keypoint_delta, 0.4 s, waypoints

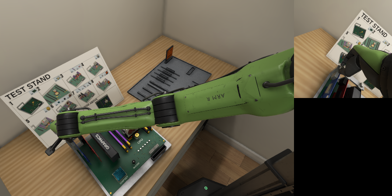R -315 618 296, 0 100 0, -80 0 60, 2, tips 15 35 125, 16 58 126, 6 45 63, -10 42 57. Base. Camera 730, 0 78 63, 100 0 0

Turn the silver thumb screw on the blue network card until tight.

R500500500503499498496499503t492498500i507503500m500500503r500499504 B500500500
